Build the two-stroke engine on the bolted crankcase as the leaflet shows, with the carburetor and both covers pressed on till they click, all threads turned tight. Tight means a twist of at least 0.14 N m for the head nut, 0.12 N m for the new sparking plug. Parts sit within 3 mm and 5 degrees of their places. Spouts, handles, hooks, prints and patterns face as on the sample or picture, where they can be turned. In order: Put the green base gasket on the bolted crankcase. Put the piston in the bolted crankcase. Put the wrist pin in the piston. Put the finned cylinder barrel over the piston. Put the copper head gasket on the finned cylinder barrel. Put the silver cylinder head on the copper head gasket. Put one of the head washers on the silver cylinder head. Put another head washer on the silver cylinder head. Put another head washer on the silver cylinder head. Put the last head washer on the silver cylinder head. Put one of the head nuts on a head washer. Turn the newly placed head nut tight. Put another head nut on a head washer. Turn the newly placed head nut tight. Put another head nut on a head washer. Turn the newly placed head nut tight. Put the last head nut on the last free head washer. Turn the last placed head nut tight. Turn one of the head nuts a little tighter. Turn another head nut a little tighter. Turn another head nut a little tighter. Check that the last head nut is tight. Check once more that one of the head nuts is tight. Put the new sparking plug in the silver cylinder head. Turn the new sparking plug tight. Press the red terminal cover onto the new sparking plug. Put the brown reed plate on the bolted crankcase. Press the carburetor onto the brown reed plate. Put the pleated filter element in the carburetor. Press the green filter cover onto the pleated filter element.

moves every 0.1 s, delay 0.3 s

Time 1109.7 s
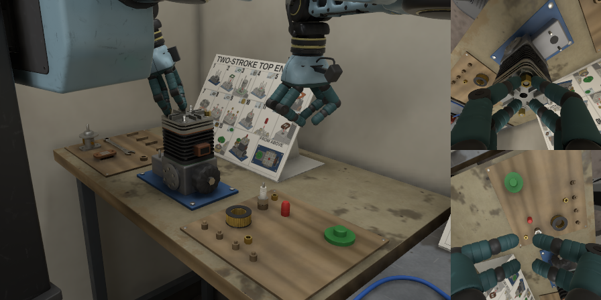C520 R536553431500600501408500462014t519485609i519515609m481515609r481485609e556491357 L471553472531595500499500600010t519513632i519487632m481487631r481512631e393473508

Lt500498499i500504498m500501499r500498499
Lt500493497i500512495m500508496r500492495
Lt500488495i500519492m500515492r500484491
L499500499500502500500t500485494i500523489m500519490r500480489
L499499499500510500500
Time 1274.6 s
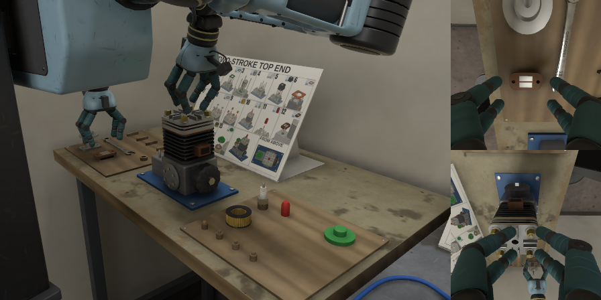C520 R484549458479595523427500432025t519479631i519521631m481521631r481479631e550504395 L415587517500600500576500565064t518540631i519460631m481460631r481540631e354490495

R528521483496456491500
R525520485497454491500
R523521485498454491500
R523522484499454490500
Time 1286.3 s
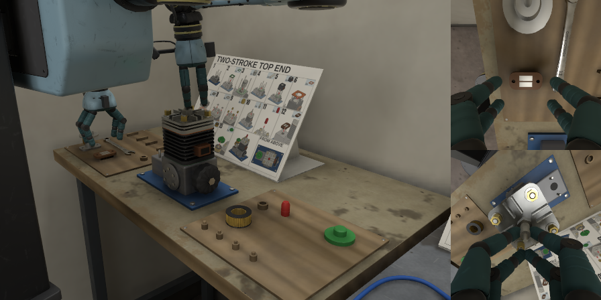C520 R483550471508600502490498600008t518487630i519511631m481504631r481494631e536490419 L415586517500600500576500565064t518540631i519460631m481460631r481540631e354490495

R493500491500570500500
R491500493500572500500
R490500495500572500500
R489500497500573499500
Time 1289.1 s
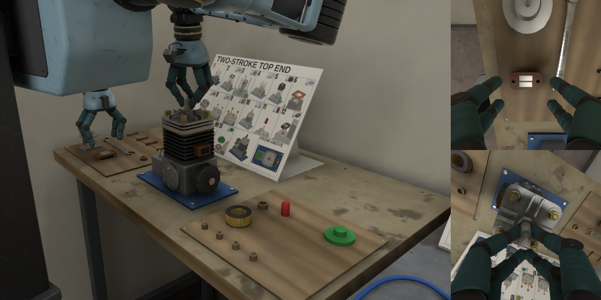C520 R481550475501600508409498540008t519488630i519512631m481504631r481494631e535502418 L415586517500600500576500565064t518540631i519460631m481460631r481540631e354490495

Rt500506497i499488494m500488494r500512494
Rt500501500i500499500m500499500r500501500
Rt500498500i500502500m500502500r500498500
Rt500496500i500504500m500504500r500496500
Rt500493500i500506500m500510500r500490500
R500500498i500506500m500511500r500491500
Rt500499501i500502500
hold
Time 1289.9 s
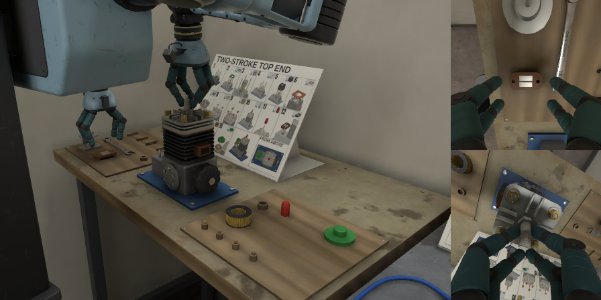C520 R481550475502600508409498541014t519485630i519515631m481508631r481490631e535502418 L415587517500600500576500565064t518540631i519460631m481460631r481540631e354490495

R500500498501496500500
R499500499501487500500
R497500500500474500500
R494499500500459500500
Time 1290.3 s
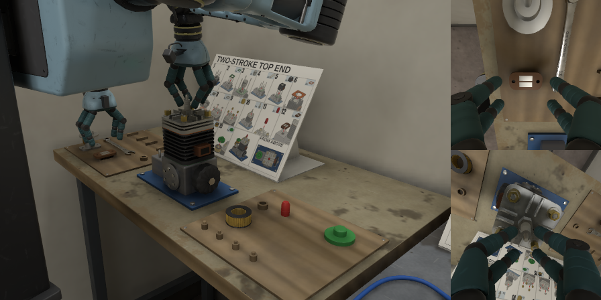C520 R481550475502600508409498541021t519482631i519519631m481517632r481483631e535503418 L415586517500600500576500565064t518540631i519460631m481460631r481540631e354490495

R492499499500447500500
R490499498500437500500
R490499496501431500500
R491499494501428500500
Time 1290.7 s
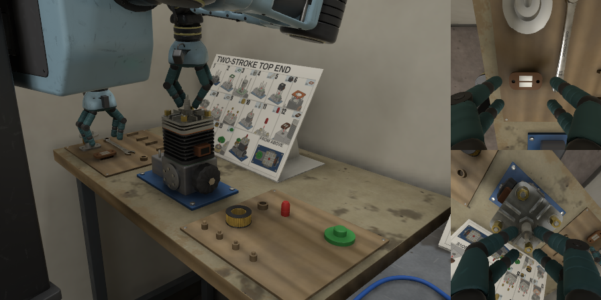C520 R479551476499600508400498508020t519482631i519518631m481518632r481482631e535502418 L415586517500600500576500565064t518540631i519460631m481460631r481540631e354490495

R492499491501427500500
R494499490501426500500
R495499489501426500500
R497500488500426500500
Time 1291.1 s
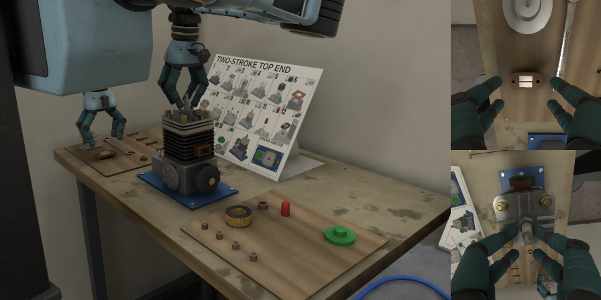C520 R476550475493600505425498434020t519482631i519518631m481518632r481482631e535500418 L415587517500600500576500565064t518540631i519460631m481460631r481540631e354490495

R500500488500426500500
R502500488501426500500
R505499489501427501500
R507499490501427501500
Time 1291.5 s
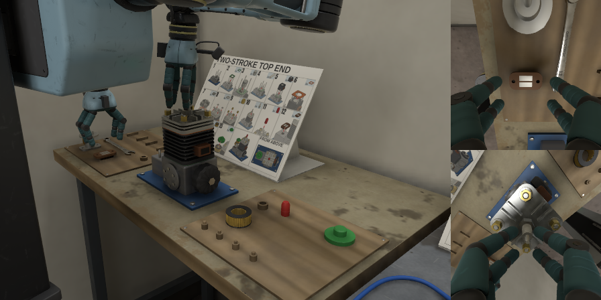C520 R474550471492600498503498400020t519482631i519518631m481518632r481482631e534498419 L415586517500600500576500565064t518540631i519460631m481460631r481540631e354490495

R508499491500427500500
R509500493500426500500
R510500495500426500500
R511499498500426500500
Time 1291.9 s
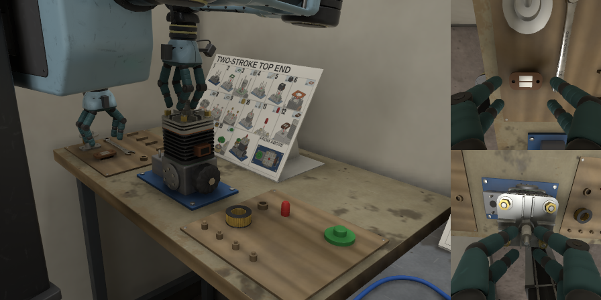C520 R476550468495600493578499438020t519482631i519518631m481518632r481482631e535496419 L415586517500600500576500565064t518540631i519460631m481460631r481540631e354490495

R511499500500426500500
R510499502500426500500
R509500504500427501500
R507500506500427501500
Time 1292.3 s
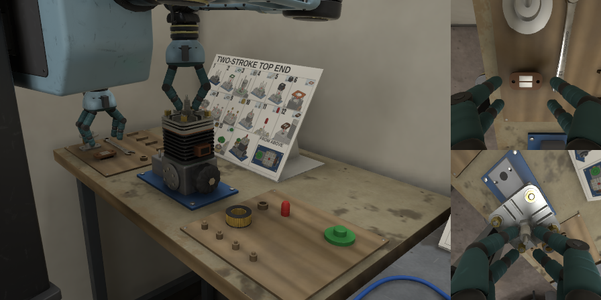C520 R480550467503600492598499521020t519482631i519518631m481518632r481482631e535494420 L415587517500600500576500565064t518540631i519460631m481460631r481540631e354490495

R506500508500427500500
R504499509500426500500
R501499509500428500500
R499499509500433500500
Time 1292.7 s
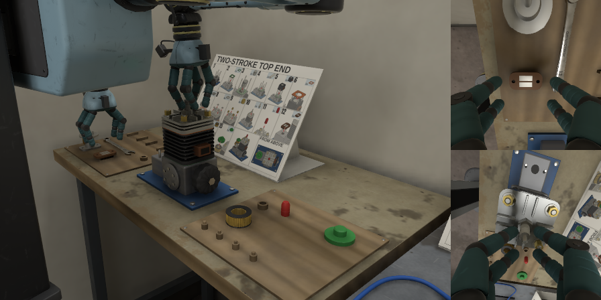C520 R483550469508600496547500588020t519482631i519518631m481518632r481482631e535492420 L415586517500600500576500565064t518540631i519460631m481460631r481540631e354490495

R498499507501442500500
R498499505501454500500
R498500502500467500500
R499500500500482500500
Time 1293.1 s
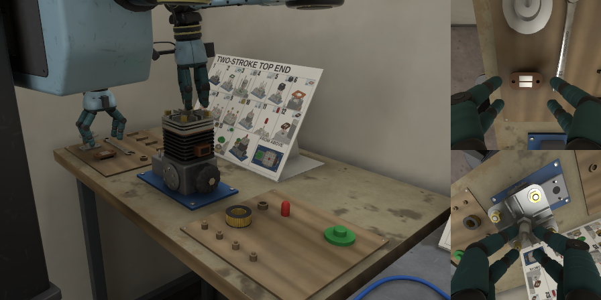C520 R483550473508600503467500594020t519482631i519518631m481518632r481482631e535490420 L415586517500600500576500565064t518540631i519460631m481460631r481540631e354490495

hold
hold
hold
hold
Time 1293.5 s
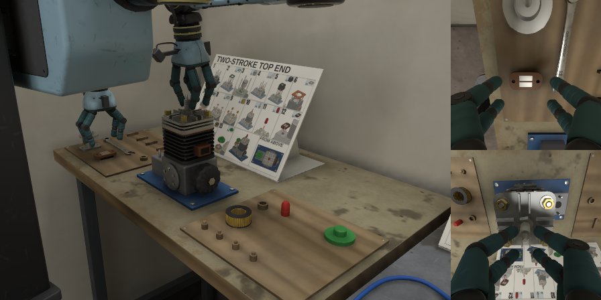C520 R482550474507600505435500576020t519482631i519518631m481518632r481482631e535489420 L415586517500600500576500565064t518540631i519460631m481460631r481540631e354490495

Rt500506500i500495500m500494500r500506500
hold
Rt500506500i500495500m500494500
Rt500501500i500495500m500494500r500506500
Rt500500499i500495500m500494500r500506500
Ri500500499m500494500r500506500
